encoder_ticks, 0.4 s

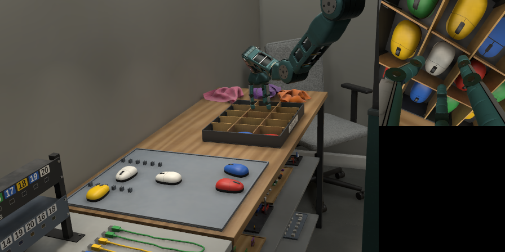R joints 19 37 64 -37 -75 -127, 571 -250 88, -2 -10 -100, -32 94 -9, 64, tips 0 -41 160, 34 20 164, -35 20 164. Torso joints 710. Base. Camera -640 1422 701, 67 -67 -32, -72 -69 -7
2262,2473,2775,1627,1193,598,64,0,-41,160,34,20,164,-35,20,164,710,0,0,2048

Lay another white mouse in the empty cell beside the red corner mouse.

2262,2475,2770,1626,1196,600,64,0,-40,160,35,20,164,-35,20,164,720,0,0,2048
